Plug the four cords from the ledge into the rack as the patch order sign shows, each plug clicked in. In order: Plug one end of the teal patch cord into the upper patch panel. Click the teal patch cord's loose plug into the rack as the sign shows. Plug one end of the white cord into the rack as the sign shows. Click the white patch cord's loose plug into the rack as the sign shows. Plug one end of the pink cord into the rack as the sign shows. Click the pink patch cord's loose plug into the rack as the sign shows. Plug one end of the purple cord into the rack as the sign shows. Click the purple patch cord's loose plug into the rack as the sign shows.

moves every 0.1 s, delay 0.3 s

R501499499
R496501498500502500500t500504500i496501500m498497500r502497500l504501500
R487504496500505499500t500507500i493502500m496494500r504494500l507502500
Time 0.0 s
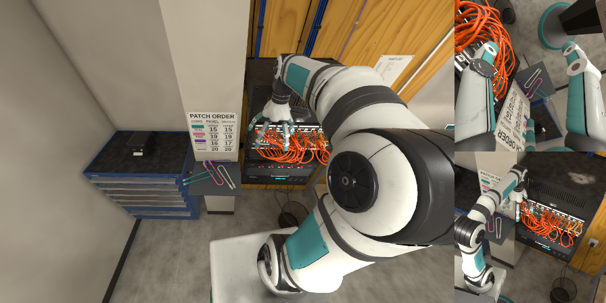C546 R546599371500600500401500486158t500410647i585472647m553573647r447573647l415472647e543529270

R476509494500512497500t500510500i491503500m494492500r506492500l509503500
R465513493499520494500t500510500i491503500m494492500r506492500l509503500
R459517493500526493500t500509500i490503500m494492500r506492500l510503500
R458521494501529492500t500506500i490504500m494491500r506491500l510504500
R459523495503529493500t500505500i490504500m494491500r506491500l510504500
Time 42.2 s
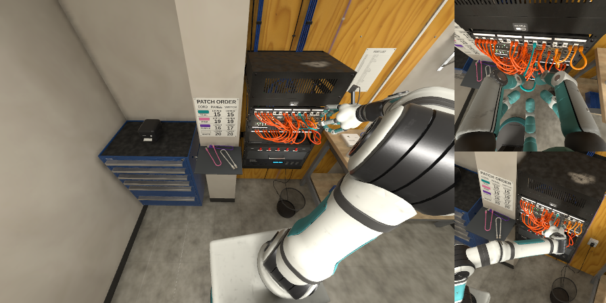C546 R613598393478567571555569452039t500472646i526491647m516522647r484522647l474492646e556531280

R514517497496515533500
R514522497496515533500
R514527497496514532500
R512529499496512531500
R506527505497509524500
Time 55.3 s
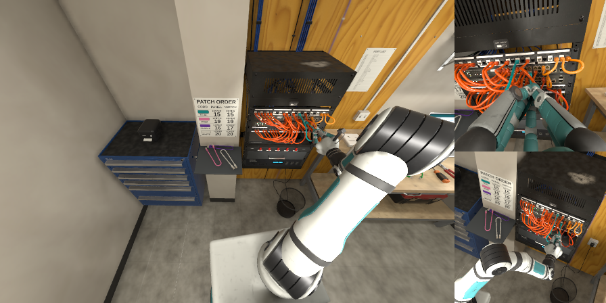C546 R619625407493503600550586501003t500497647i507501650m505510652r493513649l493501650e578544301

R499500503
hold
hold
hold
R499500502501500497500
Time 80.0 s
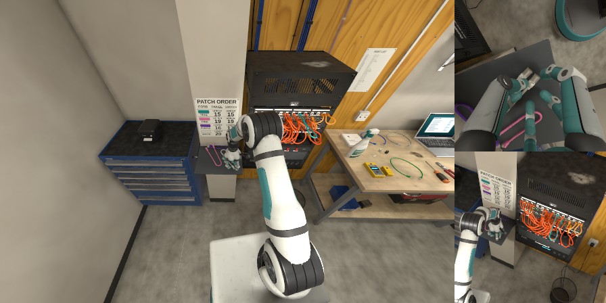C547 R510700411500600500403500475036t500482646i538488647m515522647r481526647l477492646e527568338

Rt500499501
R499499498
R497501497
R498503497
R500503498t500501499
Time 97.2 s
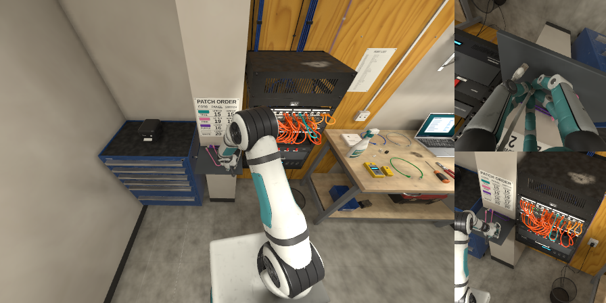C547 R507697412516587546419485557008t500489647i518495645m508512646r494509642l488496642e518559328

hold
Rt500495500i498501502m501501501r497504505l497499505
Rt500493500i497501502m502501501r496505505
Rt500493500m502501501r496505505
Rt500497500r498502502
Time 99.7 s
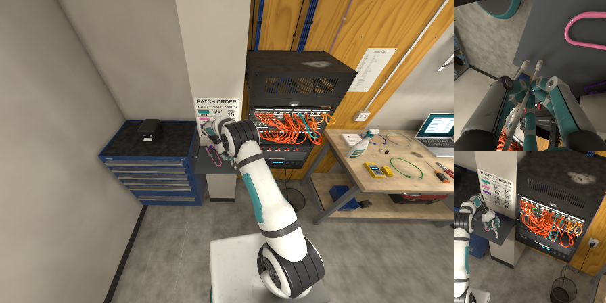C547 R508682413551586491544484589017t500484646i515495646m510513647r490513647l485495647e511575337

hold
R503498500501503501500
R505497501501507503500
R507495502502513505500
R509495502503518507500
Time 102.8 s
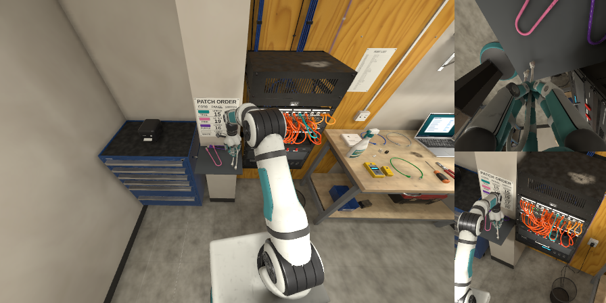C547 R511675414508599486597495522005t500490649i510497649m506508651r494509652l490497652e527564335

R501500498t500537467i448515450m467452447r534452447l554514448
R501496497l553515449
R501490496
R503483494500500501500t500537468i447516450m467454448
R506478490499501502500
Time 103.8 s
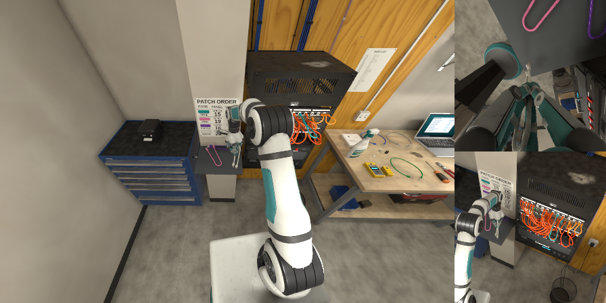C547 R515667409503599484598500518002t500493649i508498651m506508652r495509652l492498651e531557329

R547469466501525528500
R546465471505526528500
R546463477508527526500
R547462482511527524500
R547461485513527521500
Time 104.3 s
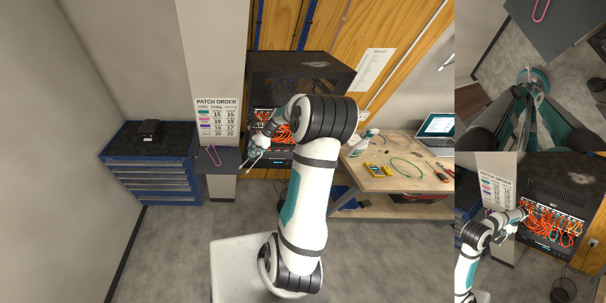C547 R537653390453588489587544479002t500493649i508498651m506508652r495509652l492498651e551543313

R548462487515527518500
R549463488516527515500
R550465487517526512500
R550467486516526509500
R550469484516526507500
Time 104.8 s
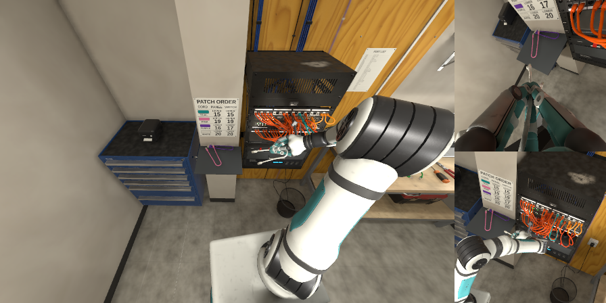C546 R562632383428557538543581460002t500493649i508498651m506508652r495509652l492498651e560535292

R550470482516526505500
R550472479515526504500
R550474476515526503500
R548476473514526501500
R546478471513526500500
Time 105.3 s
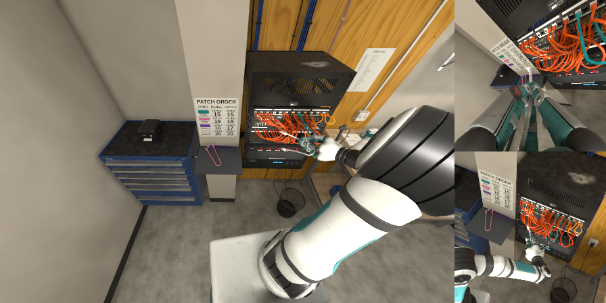C546 R590613376452527583511596475002t500492649i508498651m506508652r495509652l492498651e557531278

R536483475510521499500
R525488483507515499500
R513494492504508500500
R504498498501503500500
hold
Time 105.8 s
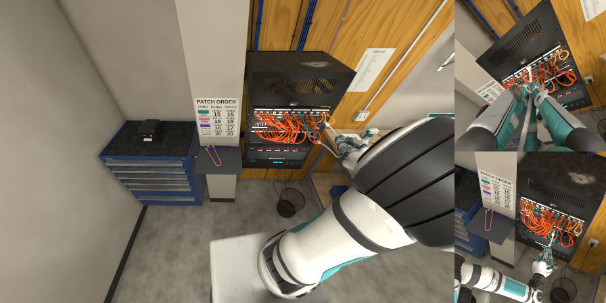C546 R617600362495503600503600497002t500492649i508498651m506508652r495509652l492498651e551530271

hold
hold
hold
R499500500
R498501501
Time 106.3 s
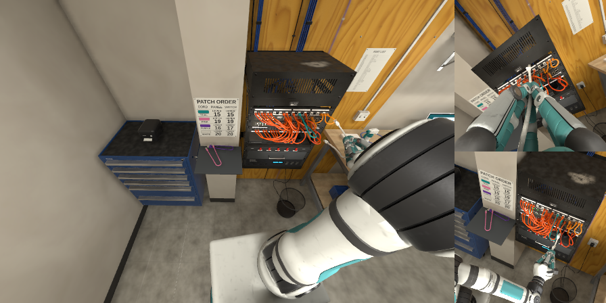C546 R620598360502500600503600500002t500492649i508498651m506508652r495509652l492498651e549530270

hold
hold
hold
hold
hold
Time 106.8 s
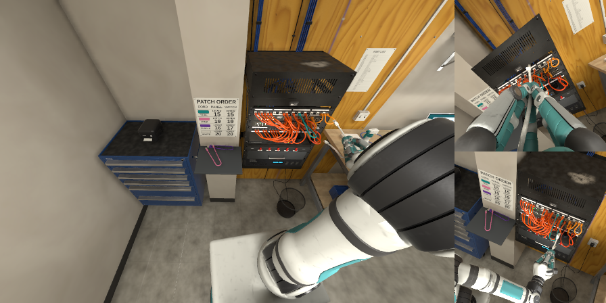C546 R620599360502500600503600500002t500492649i508498651m506508652r495509652l492498651e549530270

R500501500
R500505500e501505500
R500510500e500512500
R500515500e499517500
R500520500e501520500
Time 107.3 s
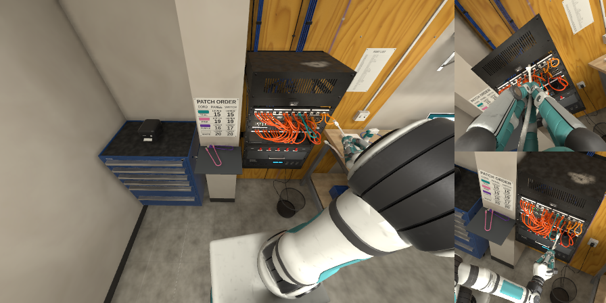C546 R620599360502500600503600500002t500492649i508498651m506508652r495509652l492498651e549530270

R500525500e504521502
R500524500e504521502
R500521500e501520501
R500519500e500520500
R500519500e500520500
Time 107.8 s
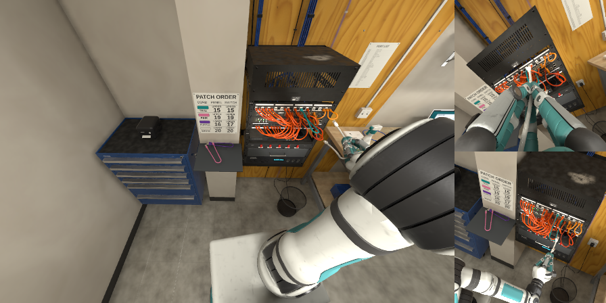C546 R620600360502500600503600500002t500492649i508498651m506508652r495509652l492498651e550530271

R500519500e499520500
R500519500e499521500
R499520500e500521500
R499519500e499520500
R500519500e500520500
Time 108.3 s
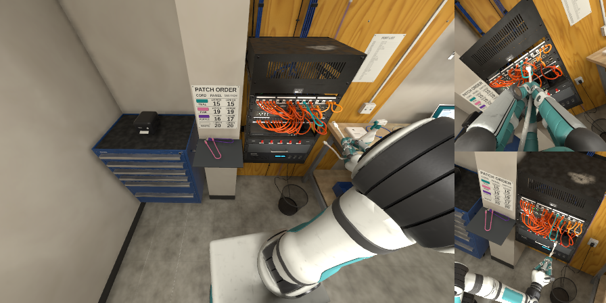C546 R620601360502500600503600500002t500492649i508498651m506508652r495509652l492498651e551530271

R500519500e500520500
R500520500e500520500
R500520500e500520500
R500520500e500520500
R500518500e499520500
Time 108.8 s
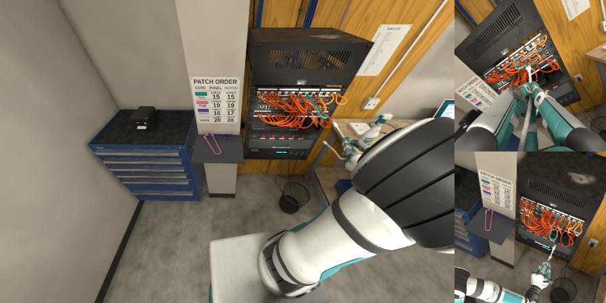C546 R620601360502500600503600500002t500492649i508498651m506508652r495509652l492498651e551530271

R500519500e500520500
R500518500e499520500
R500514500e496520498
R500508499e495515498
hold
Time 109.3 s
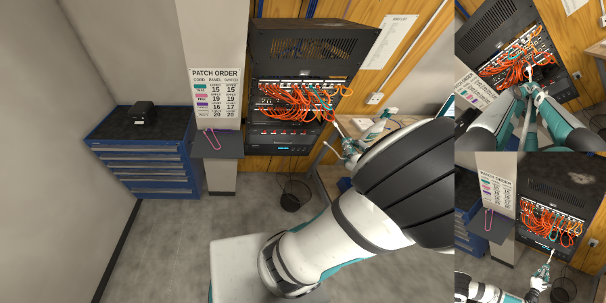C546 R620601360502500600503600500002t500492649i508498651m506508652r495509652l492498651e551530271

R500501500
hold
hold
hold
hold
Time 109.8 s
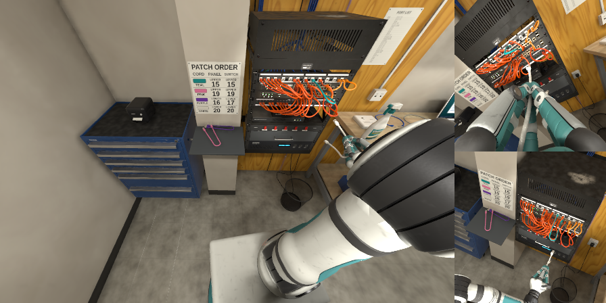C546 R620598360502500600504600500002t500492649i508498651m506508652r495509652l492498651e549530270

hold
hold
R501498509501499512500
R503495518502499524500
R504494524502499530500
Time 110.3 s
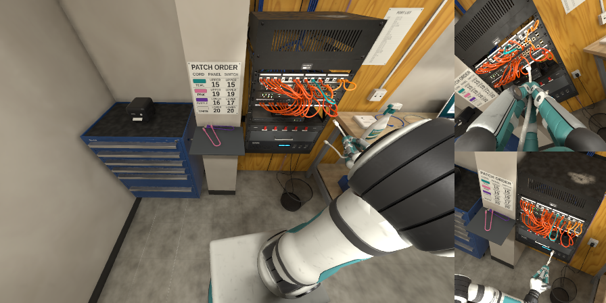C546 R620599360502500600503600500002t500492649i508498651m506508652r495509652l492498651e549530270

R505494525502499532500
R504494525502498534500
R504493525502498534500
R504493523502499531500
R503494520502499527500
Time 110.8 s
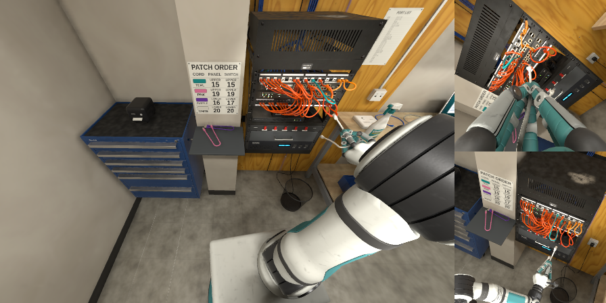C546 R622597370501498600462593502002t500492649i508498651m506508652r495509652l492498651e553530273

R501497512501500516500
hold
R499499499500500501500
hold
R500500499
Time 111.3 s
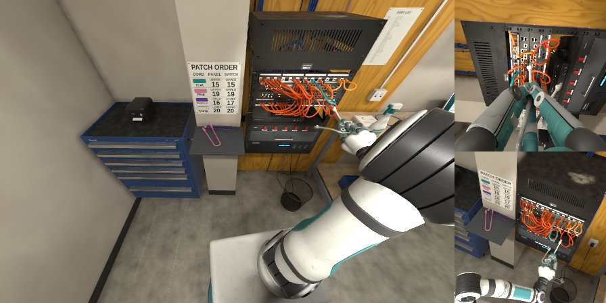C546 R623594381500495600422562503002t500492649i508498651m506508652r495509652l492498651e558531277

hold
hold
hold
R500500499
hold
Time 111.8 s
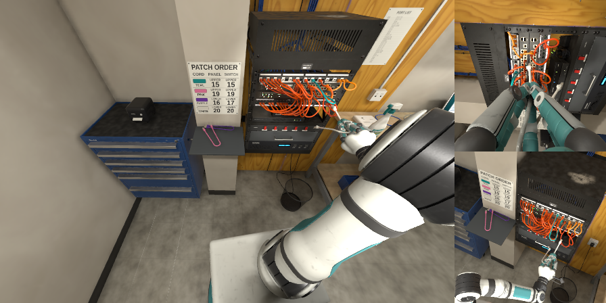C546 R623594381500495600421562503002t500493649i508498651m506508652r495509651l492498651e558531277

R500499499
hold
hold
hold
hold
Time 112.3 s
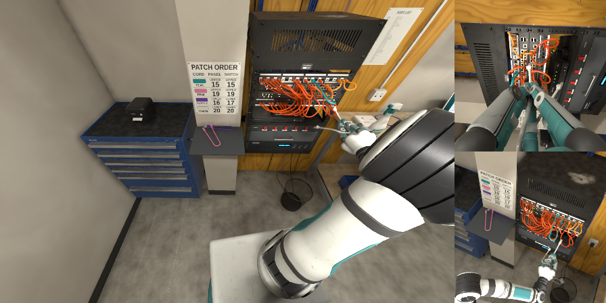C546 R623594381500495600421562503002t500493649i508498651m506508652r495509651l492498651e558531277

R499499505500499501500
R498497512500499502500
R498496516500499503500
R498496517500498504500
R498496517499498504500
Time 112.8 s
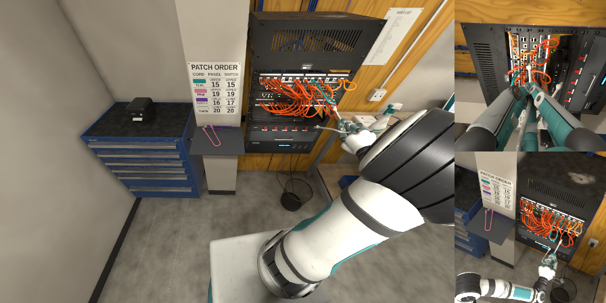C546 R623593382500495600421561503002t500493649i508498651m506508652r495509651l492498651e558531277

R497495517499499504500
R496494516498501503500
R495493516496502501500
R493493515495503500500
R493493515495503500500
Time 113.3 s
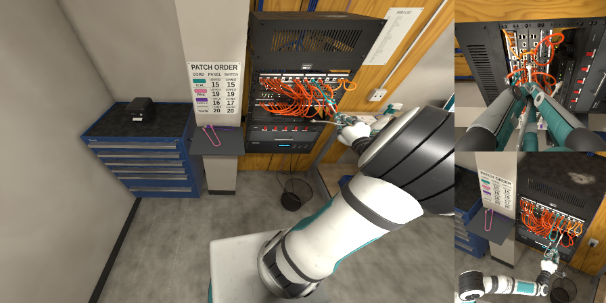C546 R622592391497496600417556500002t500493649i508498651m506508652r495509651l492498651e559532280

R495494516495503500500
R496496517495503500500
R496498515496503500500
R497498512497502500500
R498498507
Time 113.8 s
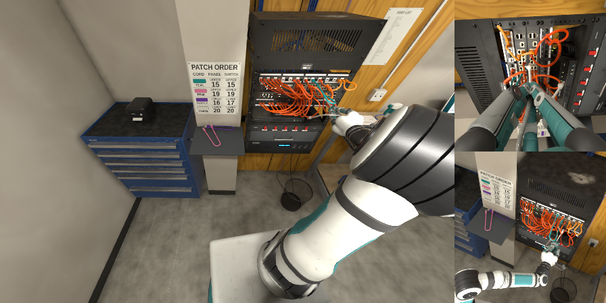C546 R620589400502504600416555499002t500493649i508498651m506508652r495509651l492498651e555531279

R499499502499501500500
hold
hold
hold
R501499505498500495500
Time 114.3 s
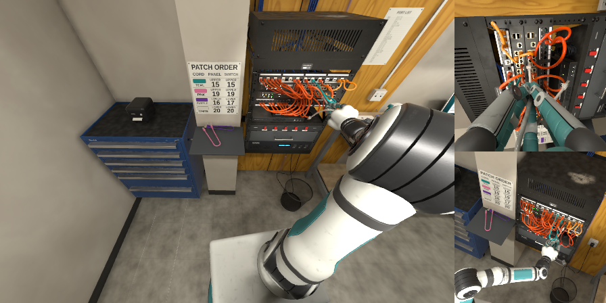C546 R618588406505509599416555499002t500493649i508498651m506508652r495509651l492498651e554531280

R502499510496500490500
R502499512495500488500
R501499512495500489500
R500499508497500493500
R500499504r532453448
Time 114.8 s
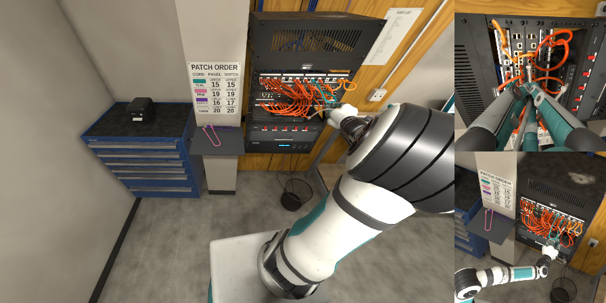C546 R619588408506512599420560498002t500493649i508498651m506508652r496509651l492498651e554531281

hold
hold
hold
hold
R499500501498500494500
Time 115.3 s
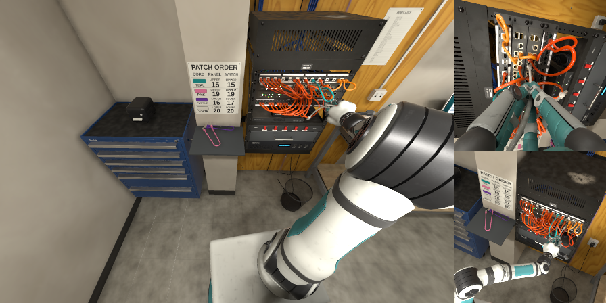C546 R619588411507515599427568495002t500493649i508498651m506508652r496509651l492498651e555531281

R499500502497499488500
R499499502497498486500
R500499502498498485500
R500499502498498485500
R500499502497499486500
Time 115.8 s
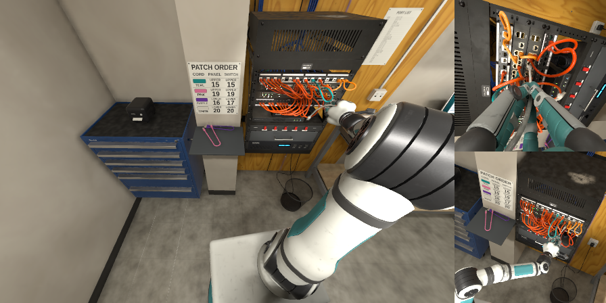C546 R619588411508517598433574493002t500493649i508498651m506508652r496509651l492498651e554531281

R500499502497499486500
R499499502498499487500
R499499502499499491500
hold
hold
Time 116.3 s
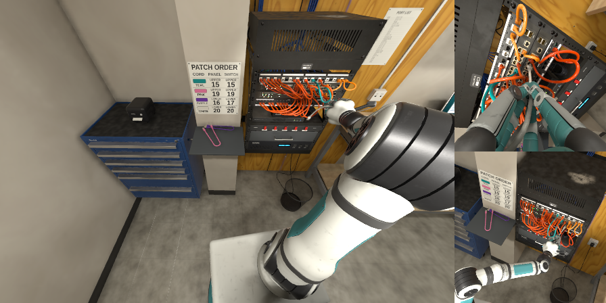C546 R619588411509519598456589487002t500493649i508498651m506508652r496509651l492498651e554531281

hold
hold
R501499502499500496500
R502499503498500493500
R502498504498500491500
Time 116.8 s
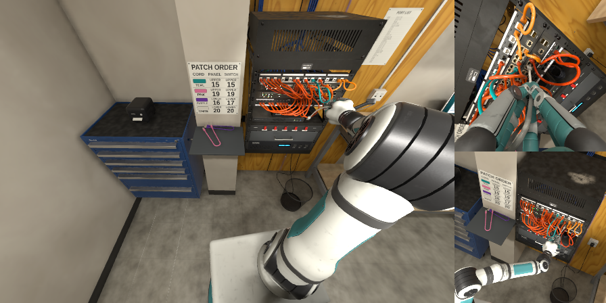C546 R619588411509519598463592486002t500493649i508498651m506508652r496509651l492498651e554531281

R501498504499499491500
hold
hold
R500500501
hold
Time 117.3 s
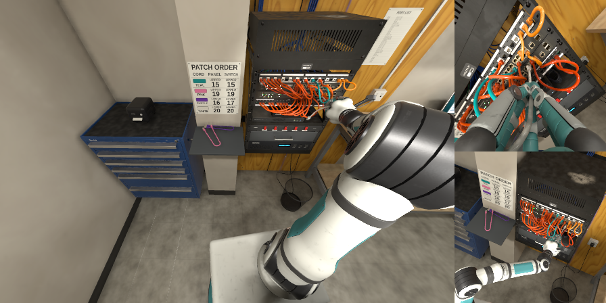C546 R620588412510519598475595484002t500493649i508498651m506508652r496509652l492498651e554531281

hold
hold
R500499502
R501500503
hold
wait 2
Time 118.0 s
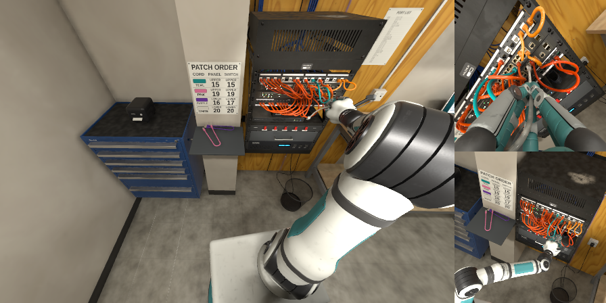C546 R620588412510519598475596484002t500493649i508498651m506508652r496509651l492498651e554531282

hold
hold
R500499502
hold
R499498502
R498498502
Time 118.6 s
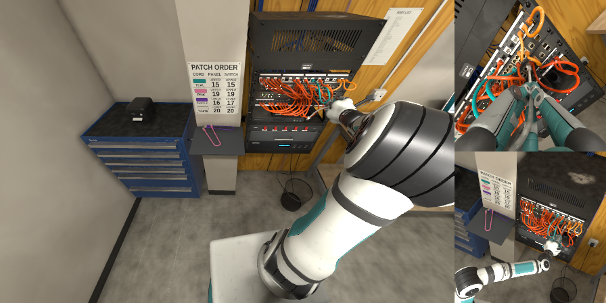C546 R620588413510519598475596484002t500493649i508498651m506508652r496509651l492498651e555531282

R498498502
hold
R499498501
hold
hold
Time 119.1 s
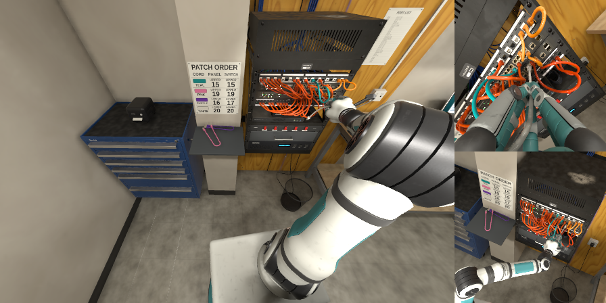C546 R620588413510519598475596484002t500493649i508498651m506508652r496509652l492498651e554531282

hold
hold
R499500502
hold
R499499503
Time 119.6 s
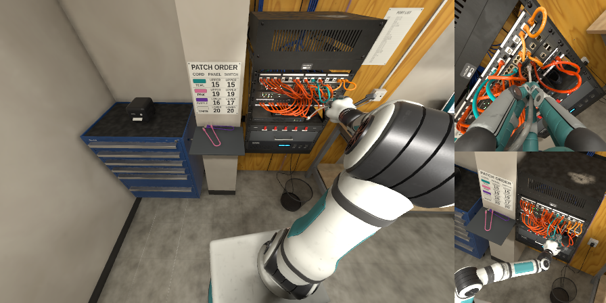C546 R620587413510519598475596484002t500493649i508498651m506508652r496509652l492498651e554531282

hold
hold
hold
hold
hold
hold
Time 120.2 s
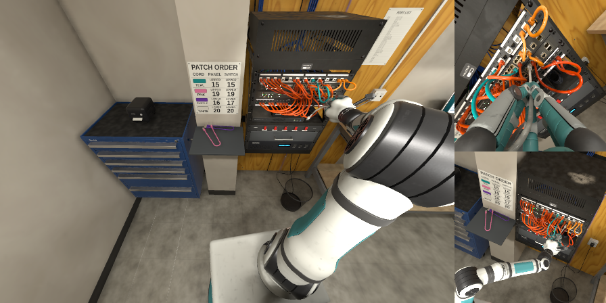C546 R620587414510519598475596484002t500493649i508498651m506508652r496509652l492498651e554531282

R502503501502499500500
R505506501505497500500
R507508501507495500500
R506508501507495499500
R505506501506497500500
R503504501504498500500
R502501501502499500500
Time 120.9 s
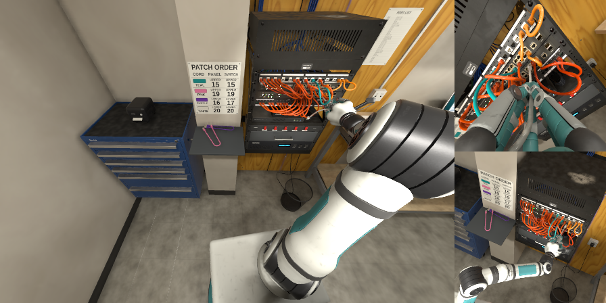C546 R621590413504512599477597489002t500493649i508498651m506508652r496509651l492498651e558533285

hold
hold
hold
hold
R500500503501500500500
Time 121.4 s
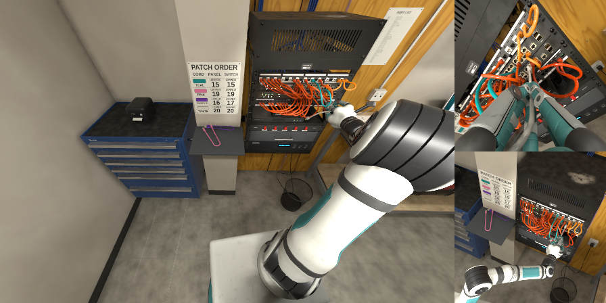C546 R623591414501507600477597494002t500493649i508498651m506508652r496509651l492498651e562534288

R501501504502499500500
R501501505
R500500505500500500500
R499499504
R499499503
hold
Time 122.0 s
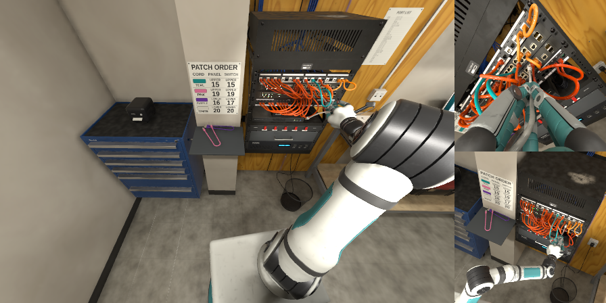C546 R623592415500505600477597495002t500493649i508498651m506508652r496509651l492498651e563535289

hold
hold
hold
hold
R500499501t500533473i452515457m469458455r529457455l548514456
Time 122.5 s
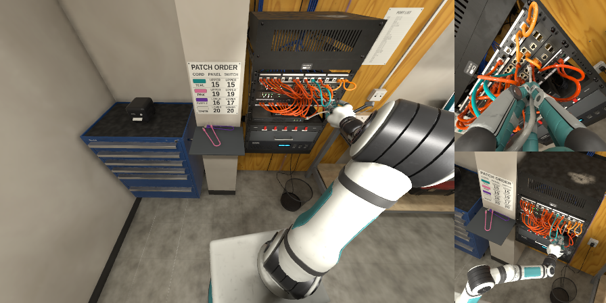C546 R623592416500506600477597495002t500493649i508498651m506508652r496509651l492498651e564535290

R500499500t500515486i472509478m481475477r517474477l528508478
R500499499500500500500t500491498i500500493m499499492r500498492l500499493
R500500498t500483499i517494498m510514497r489513497l482494498
Rt500480500i522493497m513519497r486517496l478493497
R500498496t500488500i519495496m509514498r489513498l480494496
R500498498i507498498m503505499r496505499l487495496
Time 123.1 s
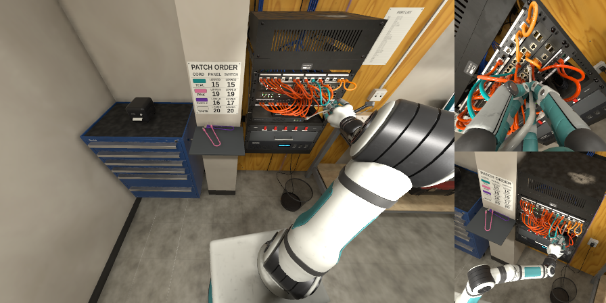C547 R623592416500505600477597495005t500489646i510496649m507508649r495508649l491497649e564535290

R500500497t500501500i499501500m499499500l496498498
R499501491t500507497i491503497m494492496r505493497l508502498
R499501485t500517491i477508488m485480487r514481488l525508490
R499501480t500526484i466511476m479471475r521472476l536512479
R499502478i473509480m484478480r517477480l529510481
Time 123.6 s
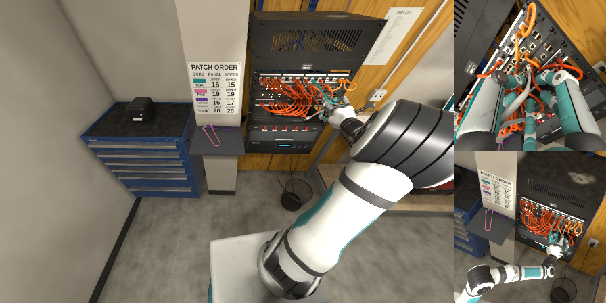C546 R623592414500506600477597495036t500474646i526491646m516521647r484521646l470490644e564535289

R499502475t500486508i515496509m510514509r491513509l487496509
R499503473l485496510
R499502471
R498503470
R498503469
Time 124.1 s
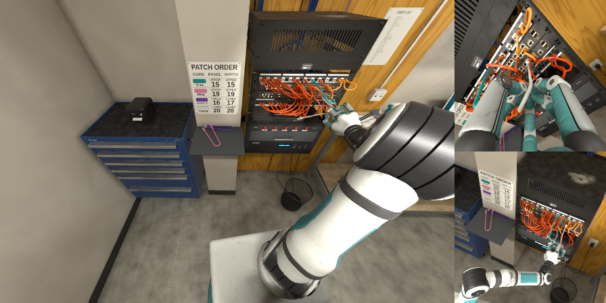C546 R623594403500505600477597495012t500484642i513495641m508510640r492510641l487495641e561533284

R499503470
R500502477
R499502485
R499501492
hold
